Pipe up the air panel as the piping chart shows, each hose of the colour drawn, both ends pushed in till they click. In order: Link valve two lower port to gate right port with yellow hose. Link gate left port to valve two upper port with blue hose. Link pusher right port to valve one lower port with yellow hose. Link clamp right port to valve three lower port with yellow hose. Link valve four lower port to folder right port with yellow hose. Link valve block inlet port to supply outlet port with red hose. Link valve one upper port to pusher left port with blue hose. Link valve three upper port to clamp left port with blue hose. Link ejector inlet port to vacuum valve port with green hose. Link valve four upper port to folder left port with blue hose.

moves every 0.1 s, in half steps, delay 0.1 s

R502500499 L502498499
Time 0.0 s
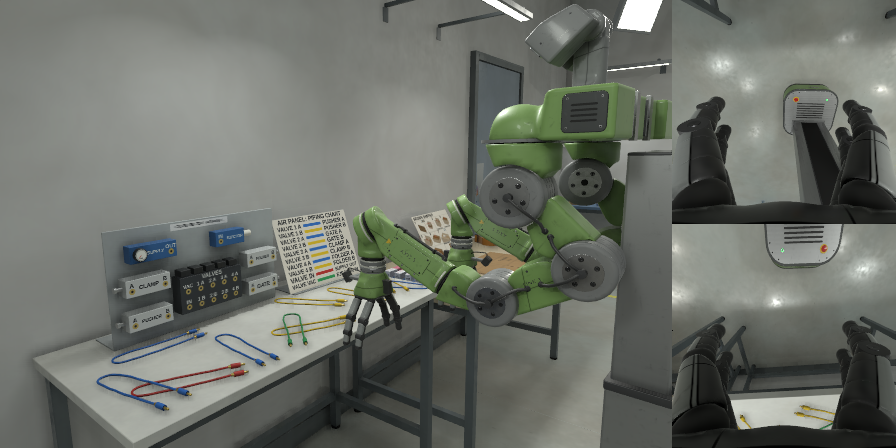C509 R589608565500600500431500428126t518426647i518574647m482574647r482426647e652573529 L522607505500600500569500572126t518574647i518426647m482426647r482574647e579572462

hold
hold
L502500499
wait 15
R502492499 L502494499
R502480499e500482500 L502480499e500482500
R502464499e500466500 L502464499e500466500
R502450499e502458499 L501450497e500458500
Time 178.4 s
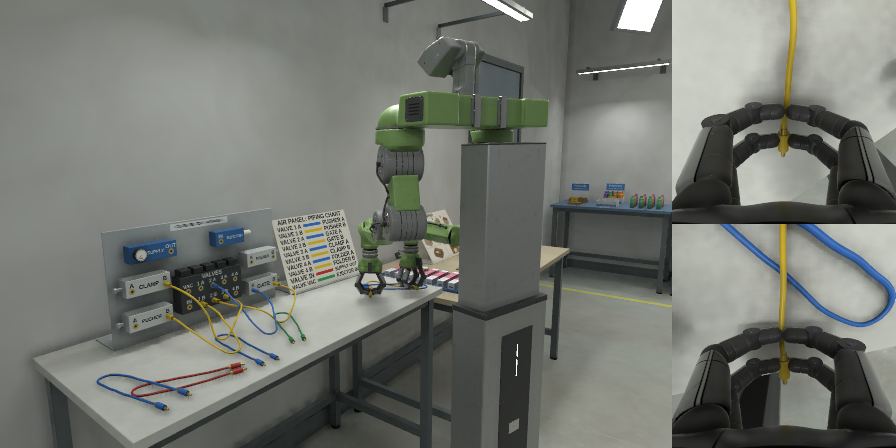C509 R573640687500600500581499559000t519492632i518507631m482511630r482488630e626571629 L532639672500600500600500491000t518509631i518493631m482488630r482512630e543560595

R491500431498490501500 L492500424500502500500
R489498432500488500500 L491500427500504500500
R484496430500484500500 L485498427498510501500
R479494430498478501500 L477494429497516499500
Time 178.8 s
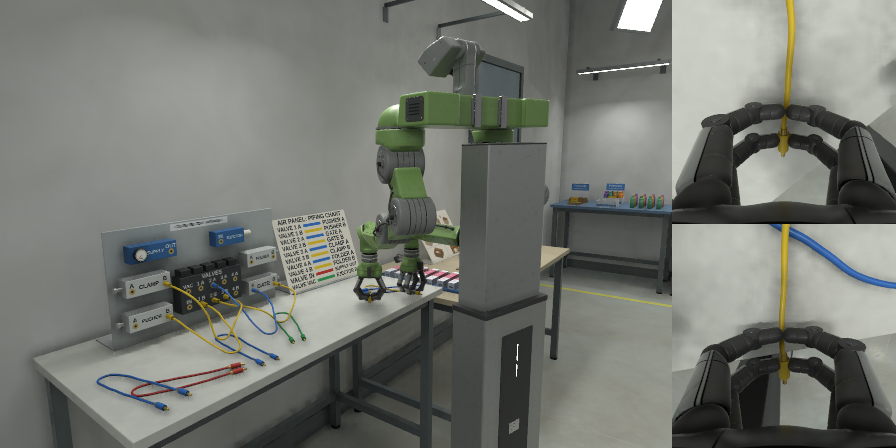C509 R572640674501600500577499564000t519492632i518507631m482511630r482488630e630570625 L530639657500600501599500489000t518509631i518493631m482488630r482512630e544559583

R472490429498472501500 L467490432497522499500
R469486431498466501500 L460486437498528501500
R470486443498470501500 L467488450500526500500
R480490459498478501500 L475492463500520500500
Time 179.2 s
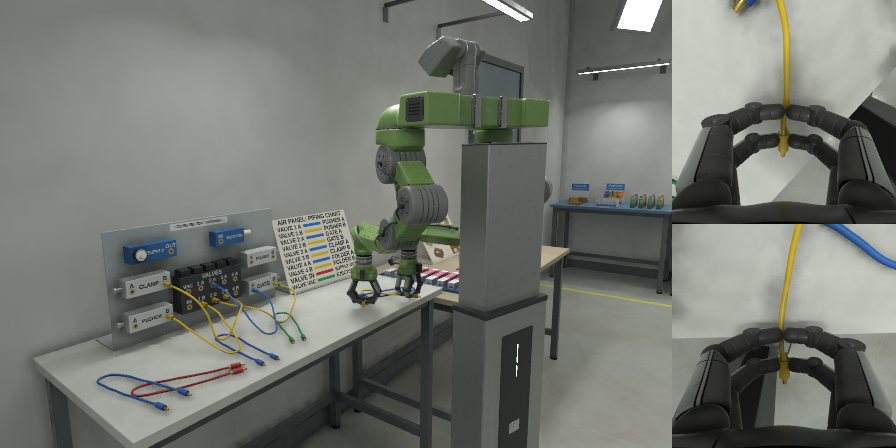C509 R566638660500600501562499578000t519492632i518507631m482511630r482488630e634569623 L524637643500600500597500474000t518509631i518493631m482488630r482512630e546561571

R490496478498488501500 L486496480498510501500
Re498510501 Le504554489
Le503554492
R500498500500500500500
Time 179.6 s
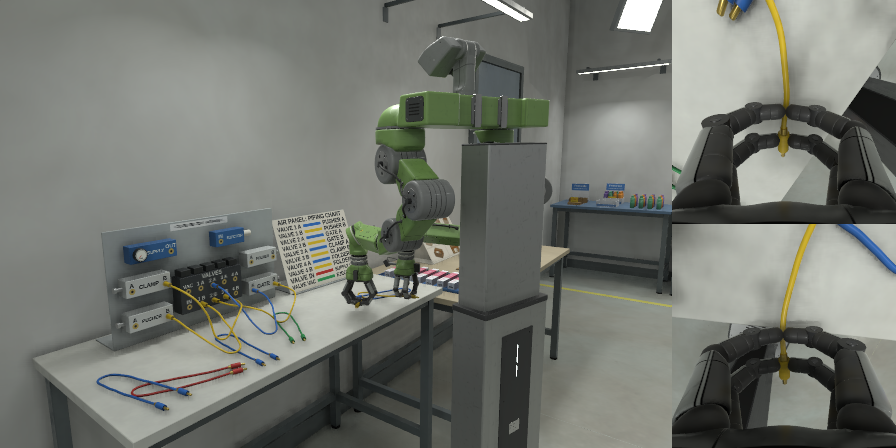C509 R563637654500600500554500584000t519492632i518507631m482511630r482488630e634569624 L520636638501600500594499465000t518509631i518493630m482488630r482512630e548561568

hold
hold
hold
R502500499
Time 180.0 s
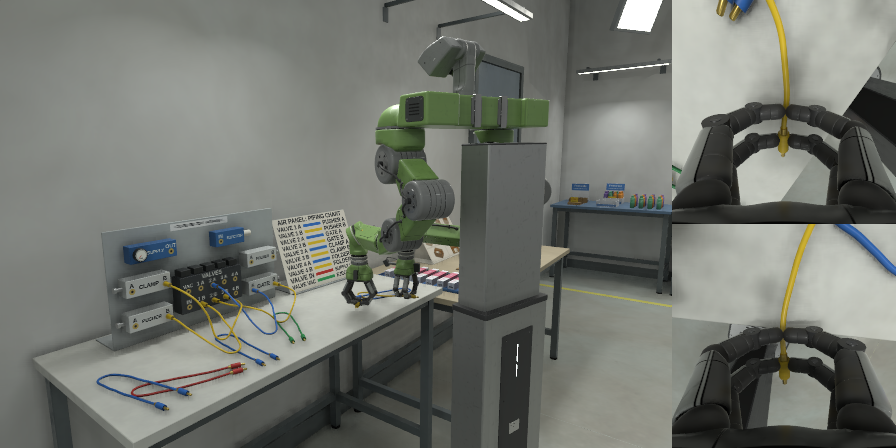C509 R563636654500600500554500584000t519492632i518507631m482511630r482488630e634569624 L520636638500600500594499466000t518509631i518493630m482488630r482512630e548561568

hold
R500498500 L500496500
R495488504 L498488505
R490476512 L495476512
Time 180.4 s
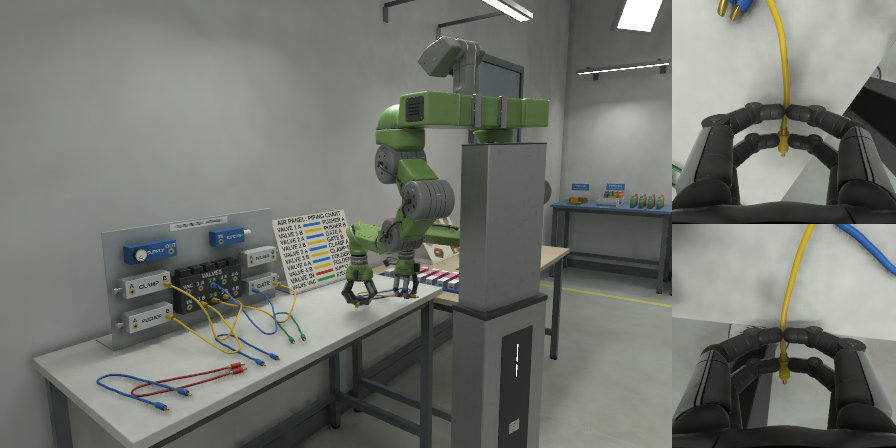C509 R563636654500600500554500584000t519492632i518507631m482511630r482488630e634569624 L520636638500600500594499465000t518509631i518493631m482488630r482512630e548561568

R483460519 L490460520
R480448528 L487448528
R478444533 L485444534500498500500
R478444537 L484444536500496500500
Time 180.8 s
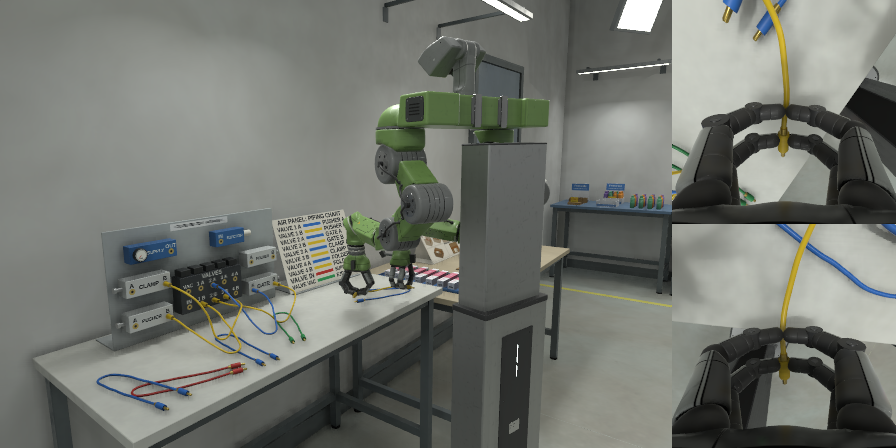C509 R559627659500600500554500584000t519492632i518507631m482511630r482488630e630567626 L518627643500600500594500466000t518509631i518493630m482488630r482512630e546561571

R478444542 L482444540500494500500
R477444544 L480442541500492500500
R477444544 L480442541500490500500
R478444542 L480444541500490500500
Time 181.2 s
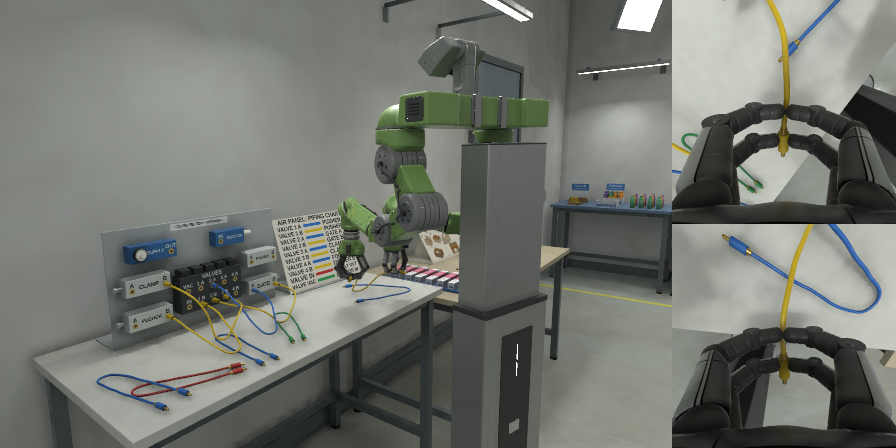C509 R554616668500600500554500584000t519492632i518507631m482511630r482488630e622563630 L513615652500600500596500471000t518509631i518493631m482488630r482512630e543560580

R480442541 L481444538500492500500
R478442537 L483442533500492500500
R479442535 L484442530500494500500
R482444531 L483442528501494502500
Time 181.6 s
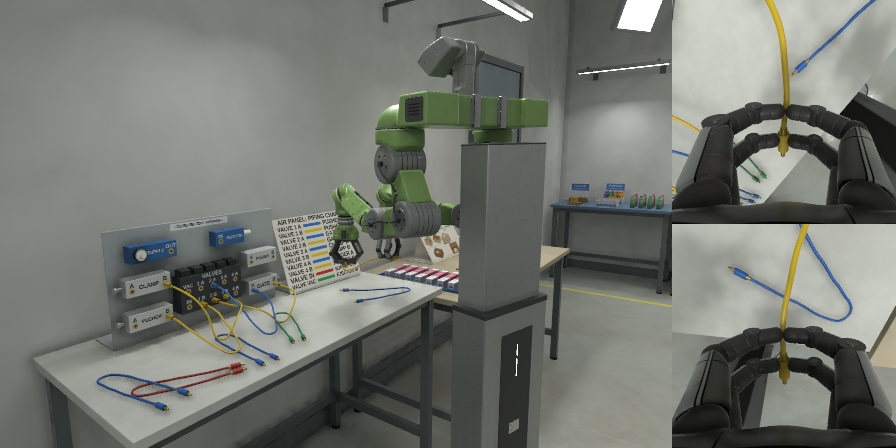C509 R548602678500600500554500584000t519492632i518507631m482511630r482488630e612557637 L509602661501600500597499477000t518509631i518493631m482488630r482512630e538555591

R482444531 L483444528501494502500
R481446529 L484446528500494500500
R485454523 L489454523500496500500
R490466516 L492466515500496500500
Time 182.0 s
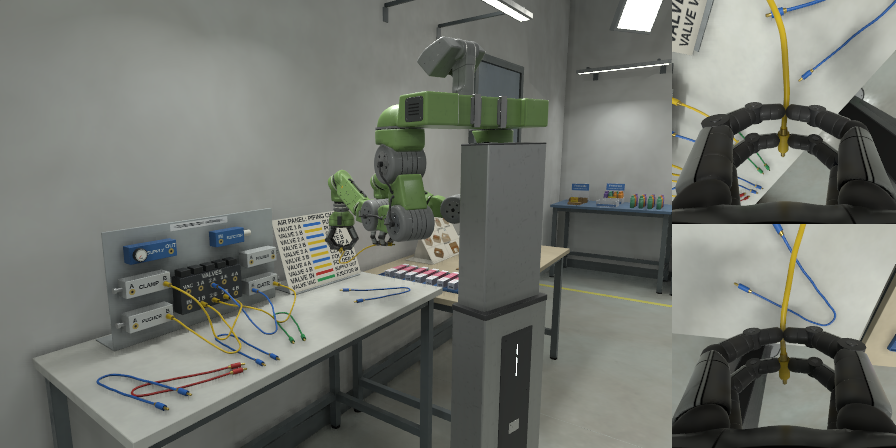C509 R544591684500600500554500584000t519492632i518507631m482511630r482488630e605552642 L505591667500600500598500481000t518509631i518493631m482488630r482512630e534549599

R497482508 L496482506
hold
Re493506503 Le496524506
hold
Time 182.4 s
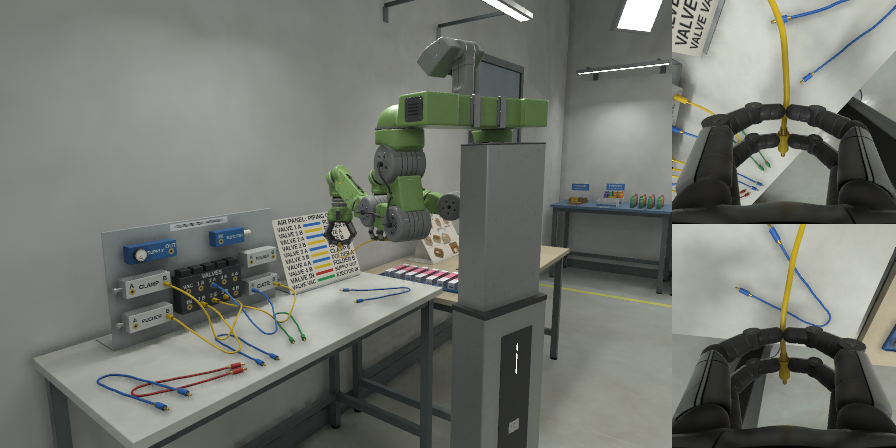C509 R544589685500600500554500584000t519492632i518507631m482511630r482488630e604551643 L504589668500600500598500482000t518509631i518493631m482488630r482512630e534548600

hold
hold
hold
hold
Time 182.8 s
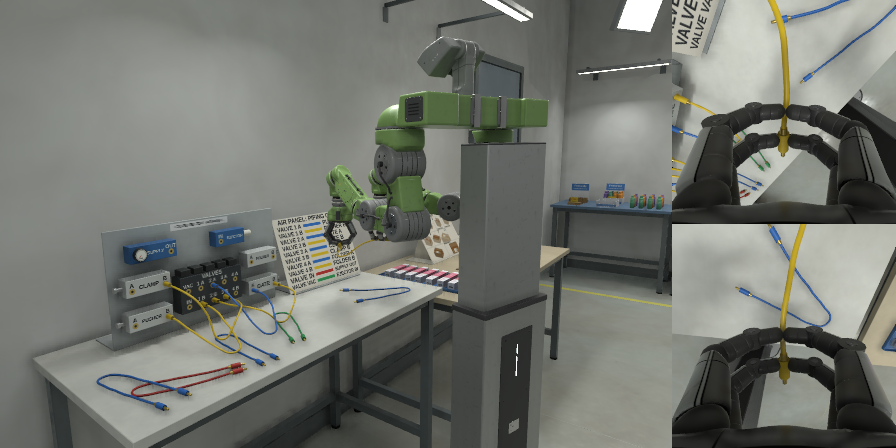C509 R544589685500600500554500584000t519492632i518507631m482511630r482488630e604551643 L504589668500600500598500482000t518509631i518493631m482488630r482512630e533551601

hold
L504498498
hold
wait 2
R497498495500484500500 L497498493500516500500
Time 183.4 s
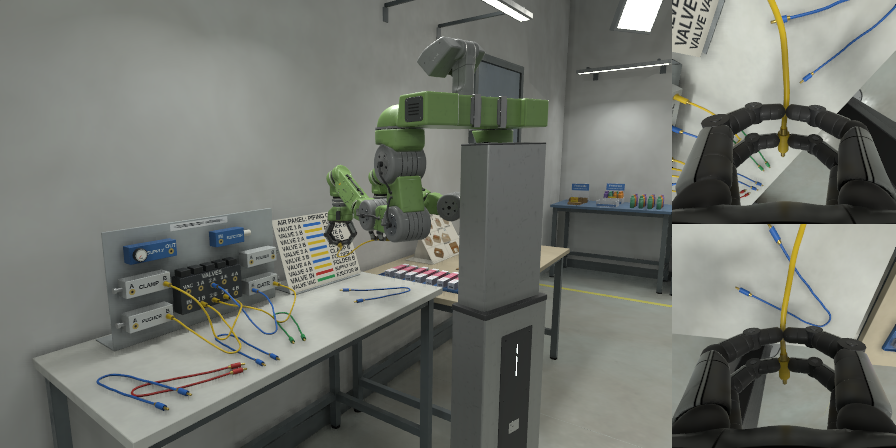C509 R544589685500600500554500584000t519492632i518507631m482511630r482488630e604551643 L505589668500600500598500482000t518509631i518493630m482488630r482512630e533551601

R494498492500466500500 L492498488500534500500
R489498487500450500500 L487500482500550500500
R487500486500444500500 L484502477500562500500
R488500488500454500500 L481506474500566500500
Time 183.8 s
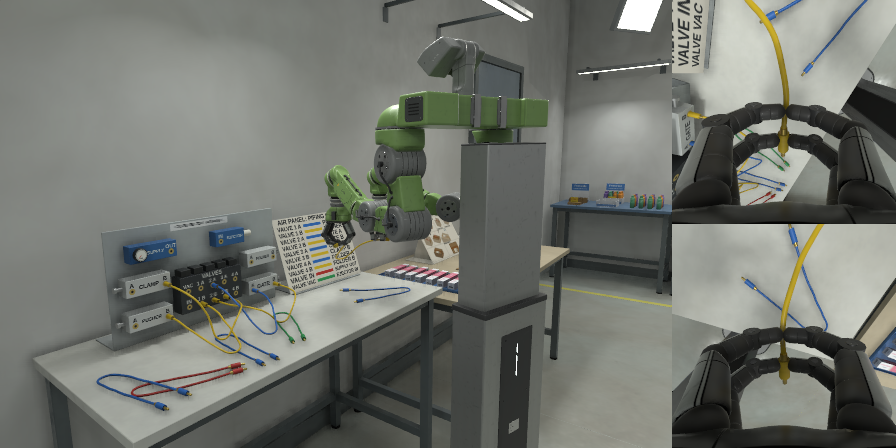C509 R542589684500600500529500596000t519492632i518507631m482511630r482488630e603552643 L502589666500600500590500456000t518509631i518493630m482488630r482512630e533552600

R491500491500466500500 L478512473500564500500
R488502488500456500500 L478516473500566500500
R481504483500436500500 L477516471500570500500
R474504479500424500500 L478516468500572500500
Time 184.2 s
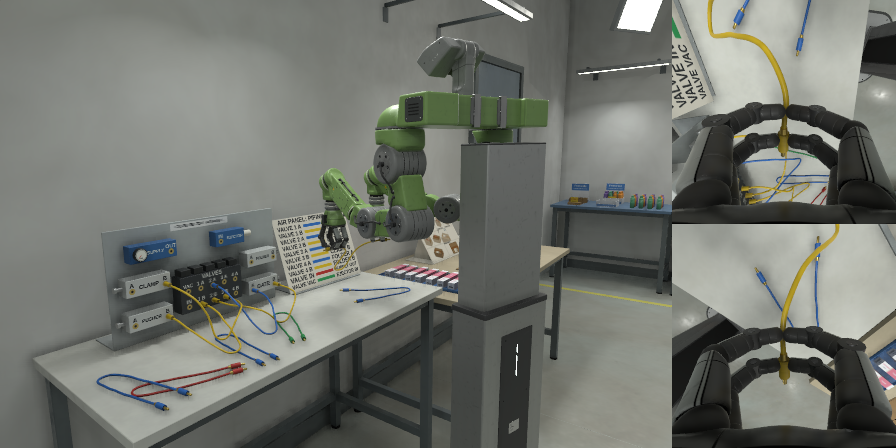C509 R539590682501600500495500600000t519492632i518507632m482511630r482489630e601553643 L498592660500600500558500418000t518509631i518493630m482488630r482512630e532556597

R474504479500420500500 L476516469500570500500
R473506477501418502500 L476516469500572500500
R474506479501416502500e484502499 L476516469500572500500m500531475
R474506479498418501500e486490498 L477514471500572500500
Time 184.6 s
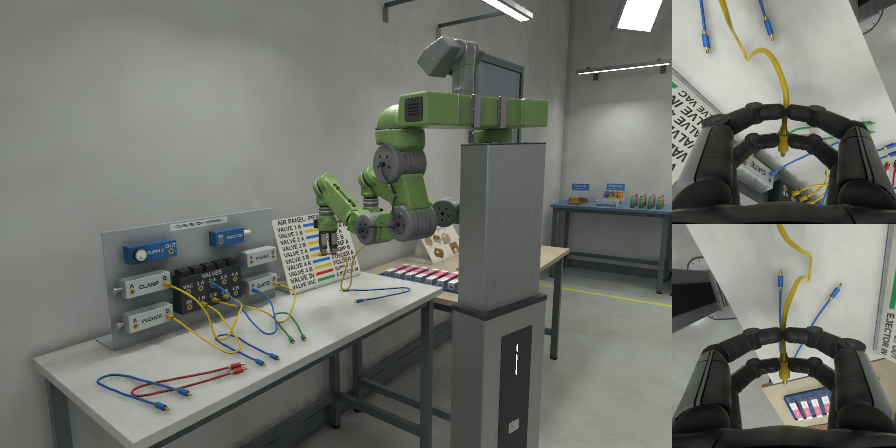C509 R532591677500600500434500575000t519492632i518507632m482511630r482489630e596556643 L491596653501600500502500400000t518509631i518494630m482488630r482512630e531561593

R474504479500418500500e486488498 L479514470500570500500
R474506479500418500500e485490496 L479516470500570500500m500531474
R474504479501416502500e485490496 L476516469500572500500t501478481
R474504479499416503500 L477514471501572502500
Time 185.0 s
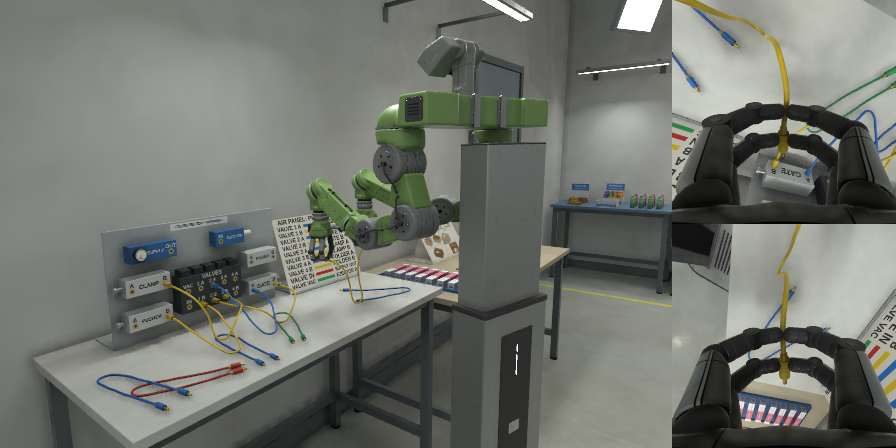C509 R526593673500600500403500524000t519492632i518507632m482511630r482489630e593553642 L486600647501600500452501412000t518509632i518493631m482488631r482512630e531565590

R474504479500418500500e483492497 L480516472499568503500
R474504479500418500500e483488497 L482512477498556501500i500531472
R476504478500420500500e483494497 L487508482500542500500e497500495
R481504483500434500500e484504499 L495504489500524500500e500498496
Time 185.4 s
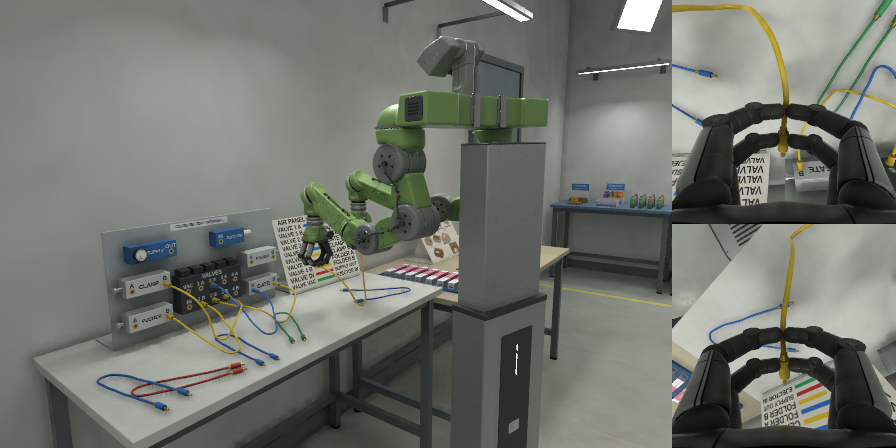C509 R521594669500600500404500471000t519492632i518507632m482511630r482489630e590552641 L482602642501600500422500437000t518509632i518493631m482488631r482512630e530567589

R487502486499452503500e487506500 Le499498498
R495502494499474503500
hold
hold
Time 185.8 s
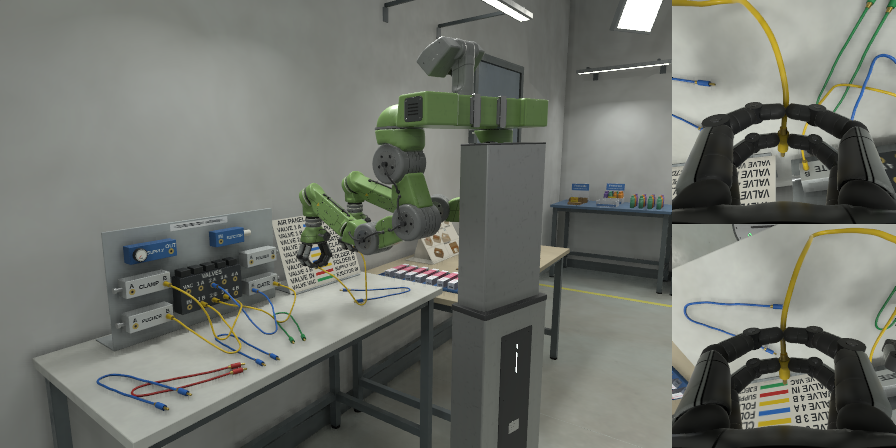C509 R518595667500600500417500444000t519492632i518507632m482511630r482489630e588553641 L482603641501600500418500442000t518509632i518493631m482488631r482512630e530567588

R504498500500500500500
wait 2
L502498499
hold
B501500501
B504504510
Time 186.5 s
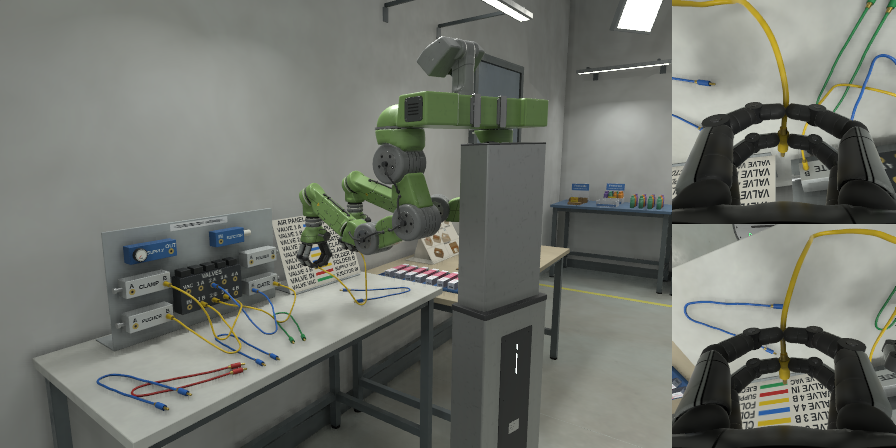C509 R518594667500600500417500444000t519492632i518507632m482511630r482489630e588553641 L482603641501600500418500442000t518509632i518493631m482488631r482512630e530567588

B511512527
B518520544
R489502496 B523526557
R487504495501500497500 B524528562
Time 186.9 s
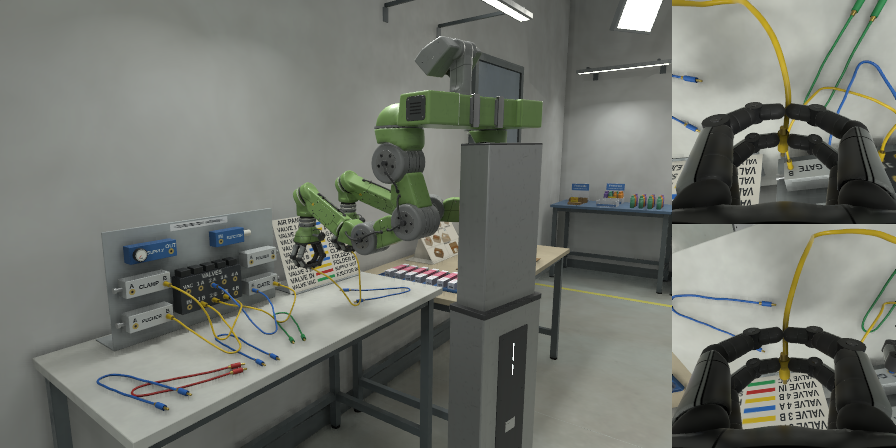C509 R508594662499600500421499439000t519492632i518507632m482511630r482489630e578553641 L474602634500600499423499437000t518509632i518493631m482488631r482512630e524567584

B524527560
B520523551
B514516536
B506507516
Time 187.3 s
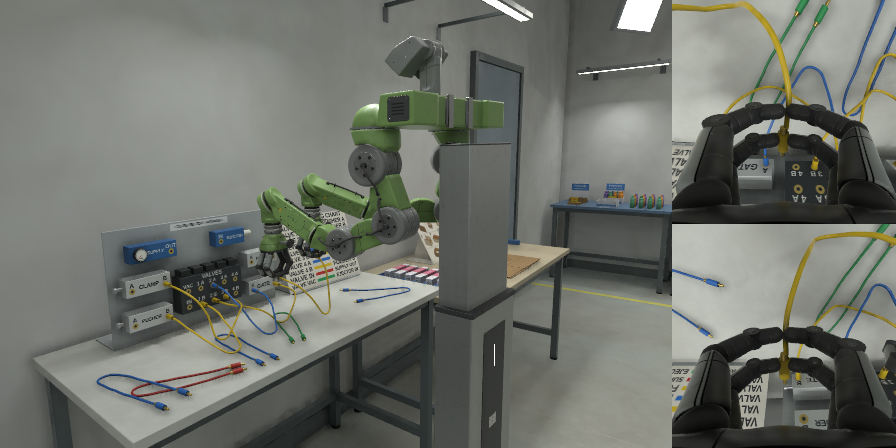C509 R477595646501600500433501426000t519492632i518507632m482511630r482489630e553553637 L448604612501600500435501424000t518509632i518493631m482488631r482512630e510567573

hold
hold
hold
hold
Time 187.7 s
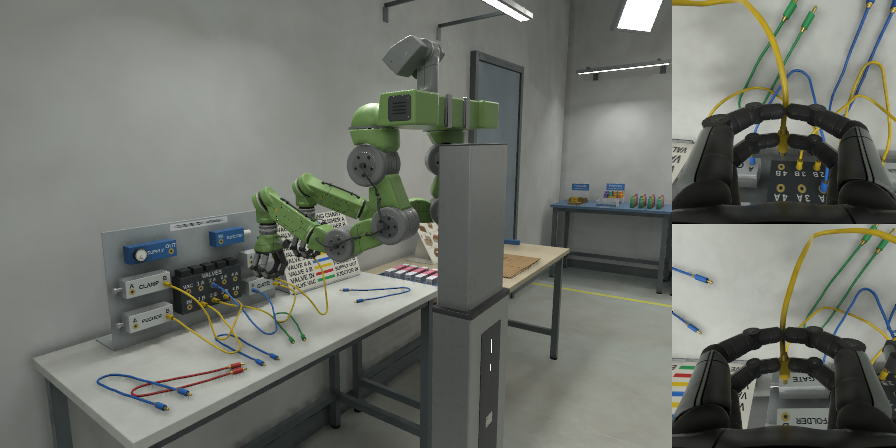C509 R476594643500600500435500424000t519492632i518507632m482511630r482489630e550553637 L448602609500600500437500423000t518509632i518493631m482488631r482512630e508567570

hold
hold
hold
hold
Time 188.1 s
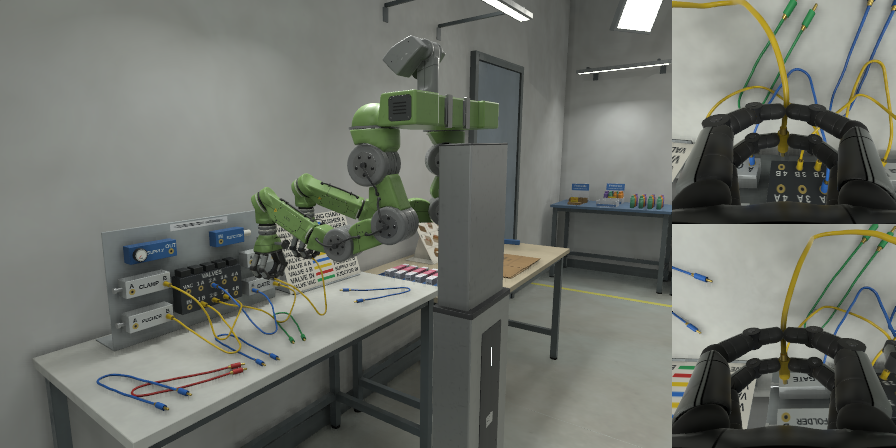C509 R474595643500600500435500424000t519492632i518507632m482511630r482489630e549553636 L446603609501600500437500422000t518509632i518493631m482488631r482512630e508567570

hold
hold
hold
R483500515 L485512514497500504500
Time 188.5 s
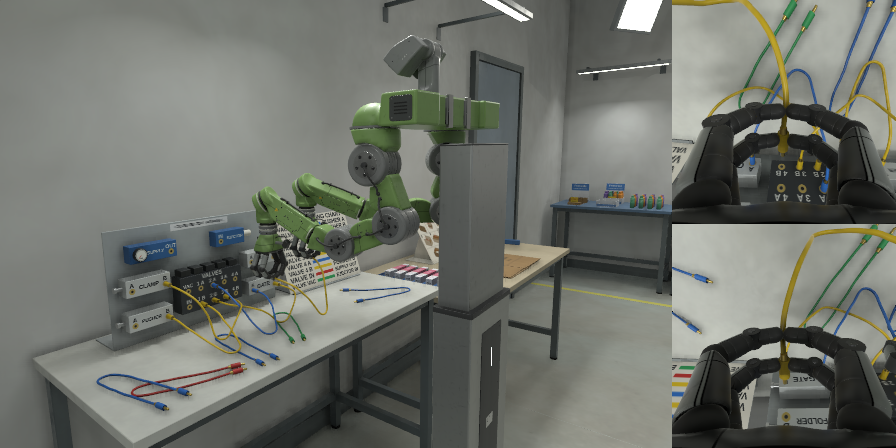C509 R475594643500600500435500424000t519492632i518507632m482511630r482489630e549553637 L447603609501600500437500423000t518509632i518493631m482488631r482512630e508567570

R463498534 L467526529496500506500
R442498555 L452540548495502512500
R429500568501500502500 L440550560492502515500e463514543
R430504567 L438554564493502517500
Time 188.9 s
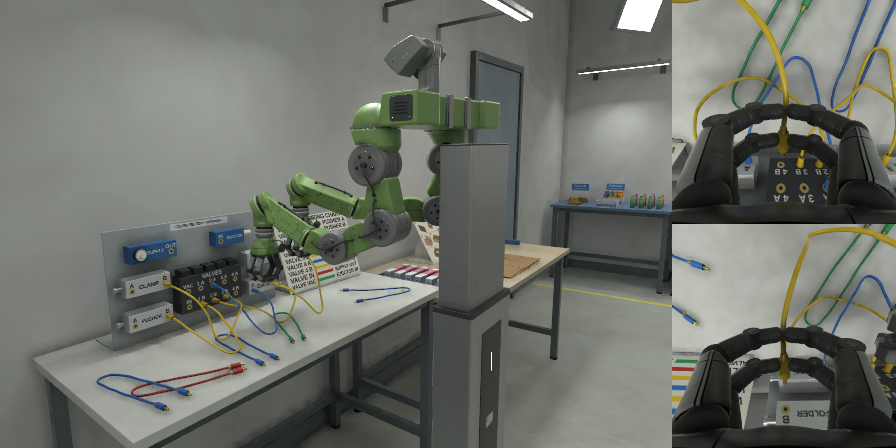C509 R468595649501600500435500424000t519492632i518507632m482511630r482489630e542551639 L440608614497600497437496423000t518509632i518493631m482488631r482512630e503571575

R443512557 L441552557493502517500
R461524539 L454546542497502512500
R476532525 L467542527500502509500
R488526512 L477536516
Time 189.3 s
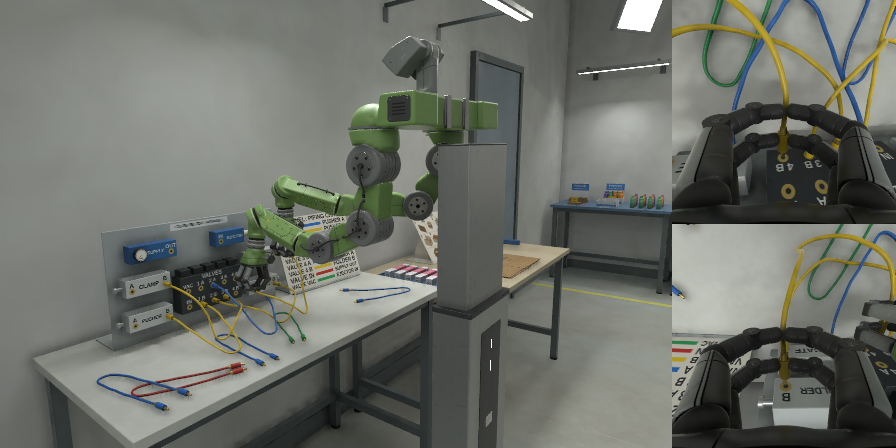C509 R454599661501600500435500424000t519492632i518507632m482511630r482489630e528548646 L426621627488599491436485424000t518509632i518493631m482488631r482512630e494572585

R496514506 L485526510
L493512503
hold
R504500500501500502500
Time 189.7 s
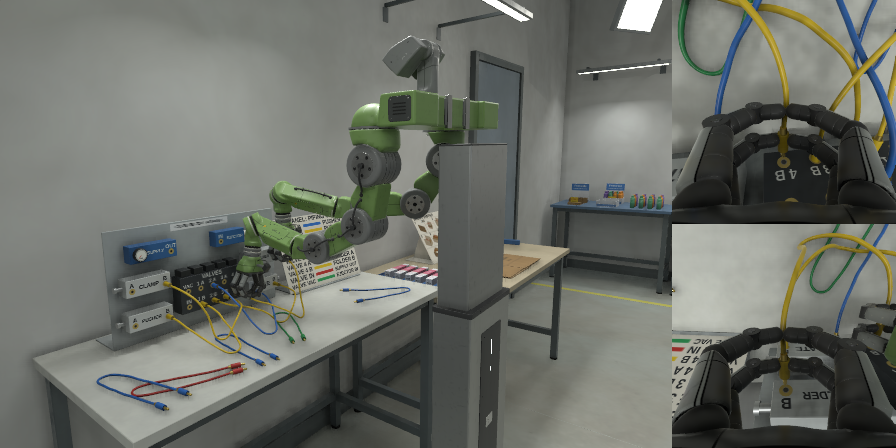C509 R452602663500600500435500424000t519492632i518507632m482511630r482489630e528548646 L423626628486599491436484424000t519509632i518493631m482488631r482512630e492572586

hold
hold
R502496499
hold
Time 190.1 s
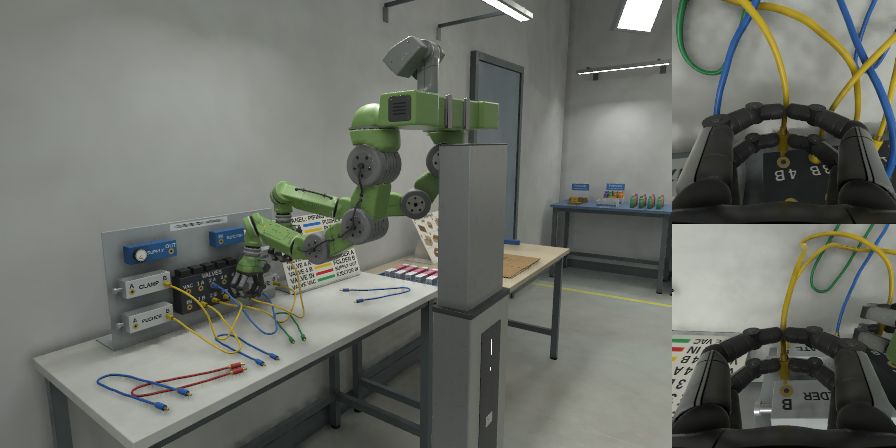C509 R452602663499600501435500424000t519492632i518507632m482511630r482489630e528549646 L423625628486599492436484424000t519509632i518493631m482488631r482512630e492572586

R499498503 L497500504
R492496506 L489500510
R489496510 L486500511
R490498512 L487498511
R494498510502500504500 L491496509
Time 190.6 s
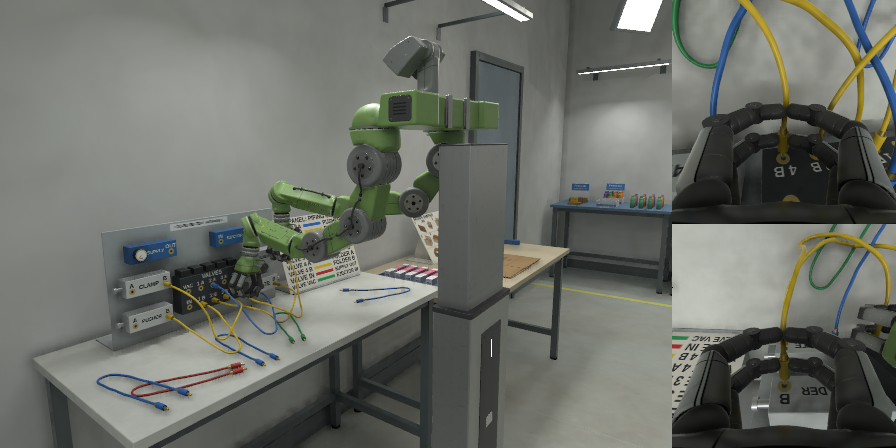C509 R450602664499600501435500424000t519492632i518507632m482511630r482489630e526547647 L420626630486599491436484424000t519509632i518493631m482488631r482512630e489571588

R495496504503500507500 L496494506
R497494504m500471476 L498494505
R496494506504500503500 L495494507
R491492509 L490492512
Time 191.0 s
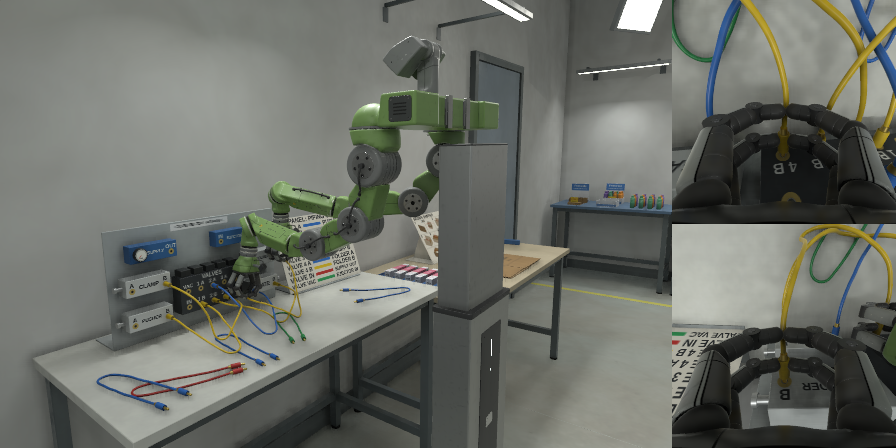C509 R449602665497600502435500424000t519492632i518507632m482511630r482489630e526548647 L419626631486599491436484425000t519509632i518493631m482489631r482512630e489570589

R486490513i500467470 L486490516
R482488518 L484490517
R481488520 L479486521
R481486520 L477486522
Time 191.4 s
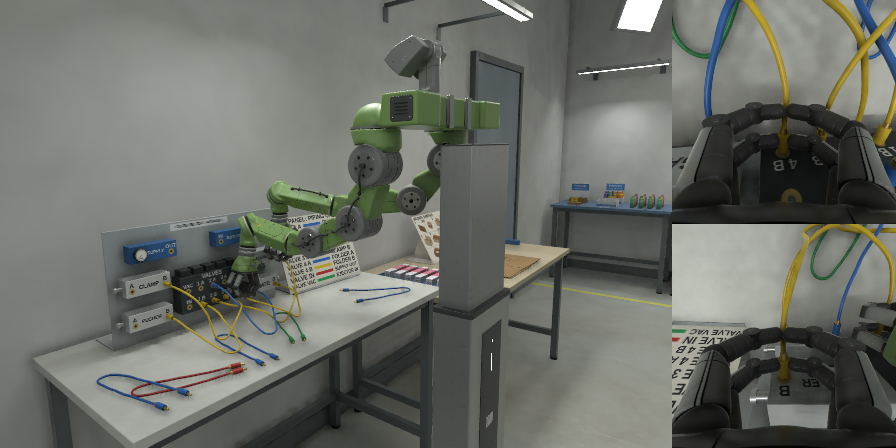C509 R447602666498600503435501424000t519492632i518507632m482511630r482488630e523545648 L418626632487599491436484425000t519509632i518493631m482489631r482511630e486568591

R484488517m500471475 Lt500477481r500470475
R486488513 Lm500531473
L486488516
R491490509 L491490513m500532473
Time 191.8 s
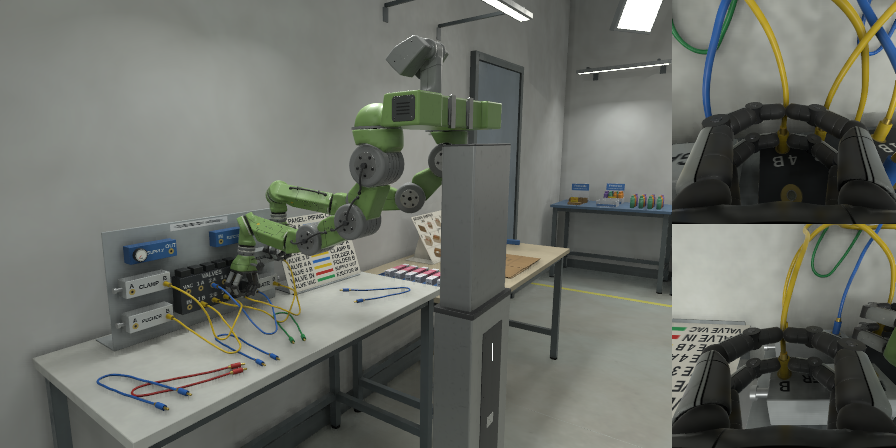C509 R447602667498600503435501424000t519492632i518507632m482511631r482489631e522545649 L417626633487599490436484425000t518509632i518493631m482488631r482511630e485567592

R497494504 L498494505
R502496499 L502496504t500477480
L502496504
hold
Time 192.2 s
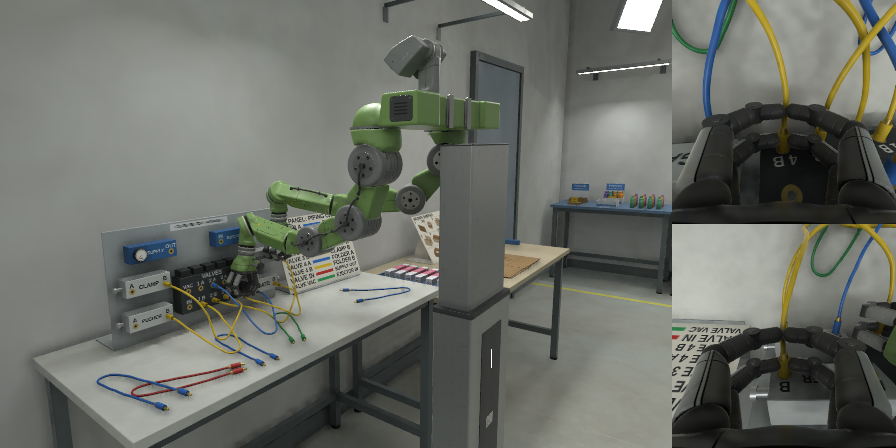C509 R447602667497600503435500424000t519492632i518507632m482511631r482489631e524546648 L417626633486599491436484425000t518509632i518493631m482489631r482511631e486568591

R501496502
hold
R503498501500500500500
hold
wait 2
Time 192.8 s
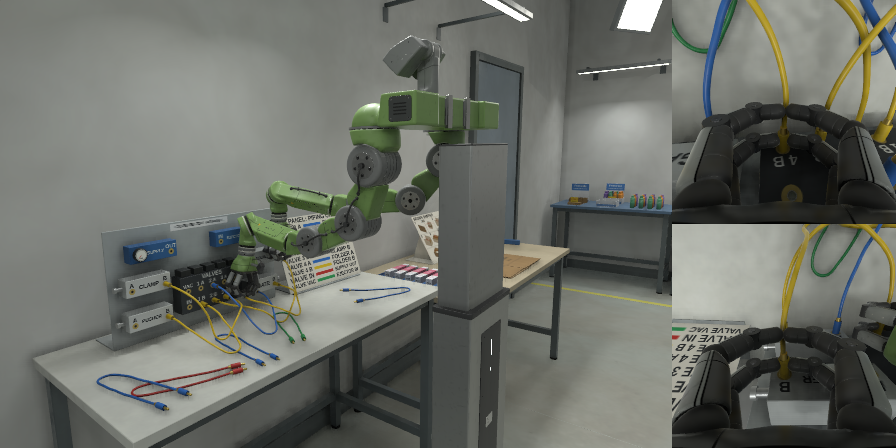C509 R447602667497600503435501424000t519492632i518507632m482511631r482489631e524546648 L417626633486599491436484425000t518509632i518493631m482489631r482511631e487568590

Rt500522481i500469472m500472476r500529476 L501496502t500478481i500530473m500530474r500471476
R504496498501500502500t500513488i500480483m500481486r500520486 L503498501t500487489i500519485m500521485r500480486
Rt500499496i500498495m500496496r500504496 Lt500500496i500501496m500505495r500496496
Rt500492499i500508499m500505500r500496500 L502498499t500507498i500491499m500496499r500504500
Rt499492499i500510499m500506500r500495500 Lt500508499i500490500m500495500r500505500
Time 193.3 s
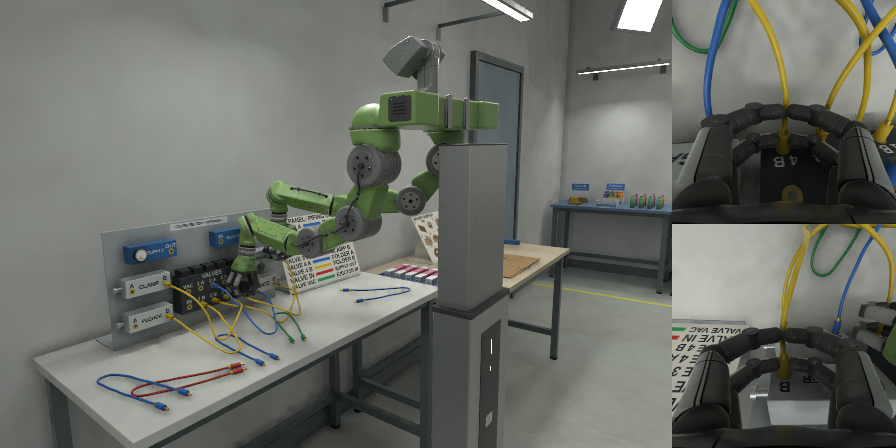C509 R447602667497600503434500424001t519491630i518507630m482511630r482488630e524546648 L417626633486599491436484425001t518510631i518493630m482489630r482512630e487569590

R504496498t499493501i500511501m500506501r500495501 L502496499i500489501m500494500r500505501
R507490497t500498500i500505500m500503500r500497500 L508488498t500503501i500495501
R512480492t500499500i500502500 L513478496m500498500
R526470485500504500500t500496500i500504500m500504500r500496500 L527464491500498500500t500501500i500499500m500499500r500502500
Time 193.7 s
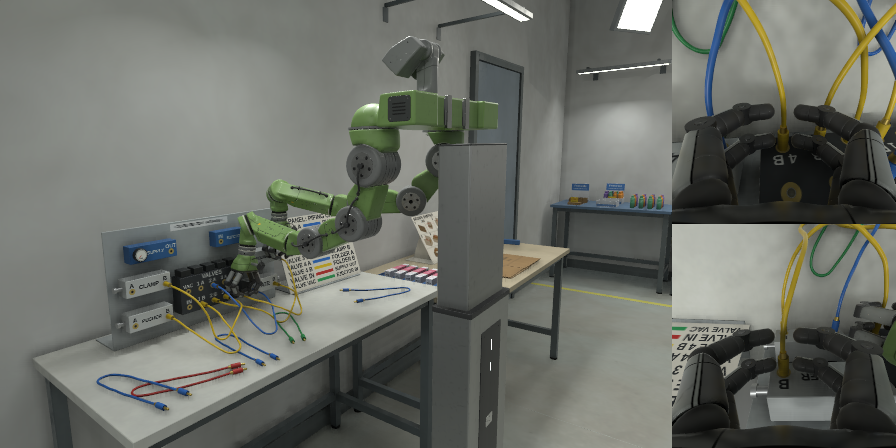C509 R447600666497600504435500424018t518483630i518517630m482517631r482483631e525546648 L418624632486599492436484424018t518517631i518483630m482483630r482517631e487569590

R540470481498512501500r500496500 L541454489
R560492482498530501500 L559446498504498498500r500501500
R580516486499548498500 L573444509505496497500
R594530488498562496500 L585446519507494497500
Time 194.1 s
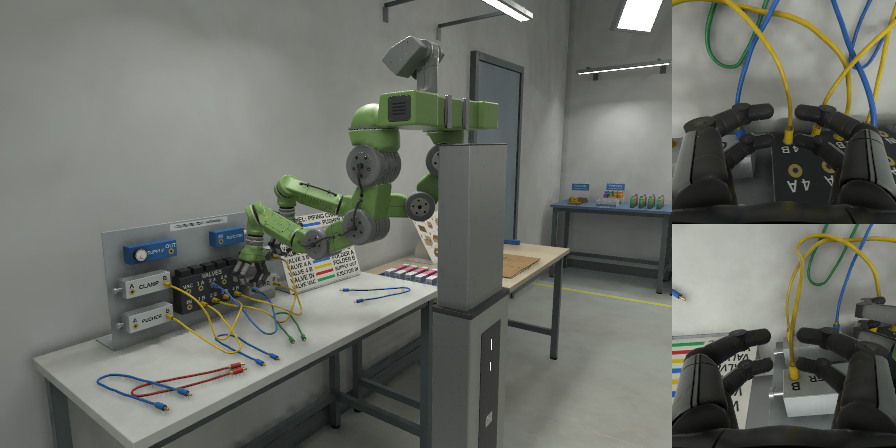C509 R459598662496600504421499439025t518480630i518521630m482521631r482479631e536551645 L429613632486599494438486423020t518518630i518482631m482482630r482518631e495569586

R598536490496570497500 L591452522506494495500
R598538492495572498500 L594458523508492494500
R598538492496570497500 L594462523508492494500
R599536489496572497500 L595462525508494494500
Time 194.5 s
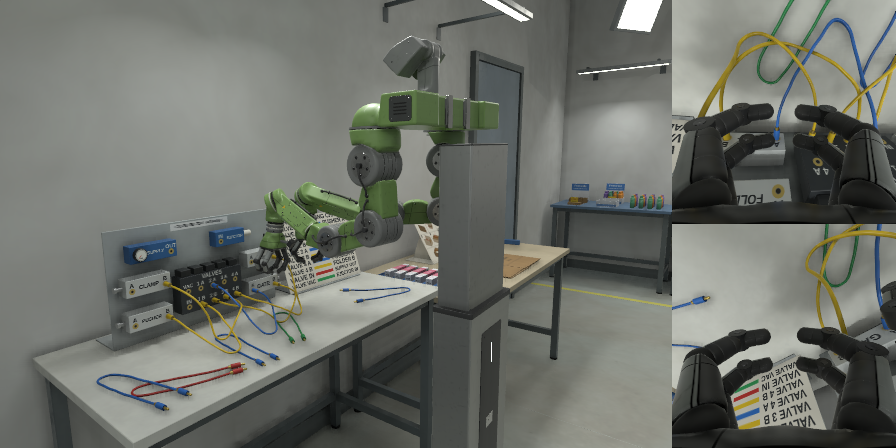C509 R479605661498600503401499485025t518480630i518521630m482521631r482479631e554557642 L448604637488599500442493419020t518518630i518482631m482482630r482518631e505566583

R601538489496574497500e588526484 L594462523508494494500
R597544489497570499500e583540484 L586462521509494496500
R589548490497564499500e579536484 L570466517507494497500
R570546493497550499500e563530487 L545480511
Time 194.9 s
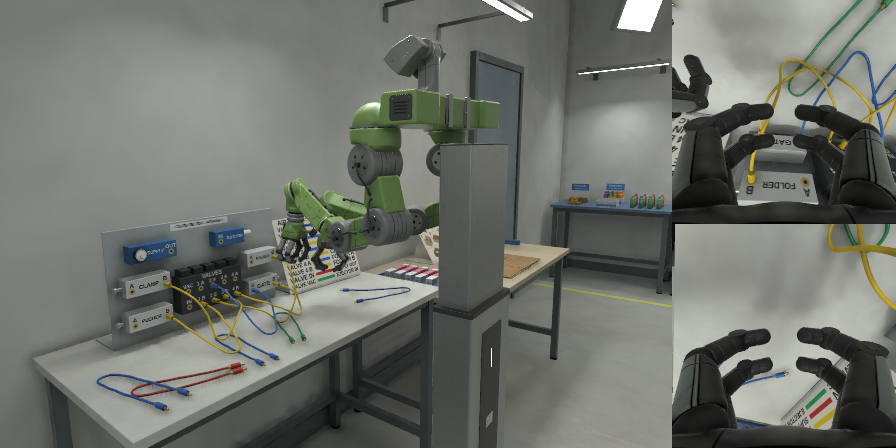C509 R499614659499600501406499535026t518480630i518521630m482521631r482479631e573564638 L465596642490599505445499416020t518518630i518482631m482482630r482518631e513563580

R549536496497536499500e544522490 L521490506501498497500
R528520498499520498500e522514494 L507500501
Le500490500
R501500497
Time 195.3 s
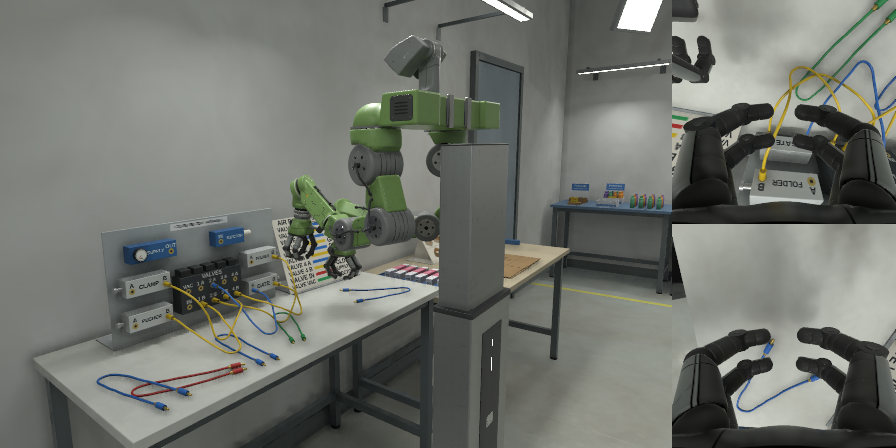C509 R506619658499600500414499551026t518480630i518521630m482521631r482479631e579567637 L468595643491599506446500416020t518518630i518482631m482482630r482518631e513562580

hold
hold
B499503499
B497508496
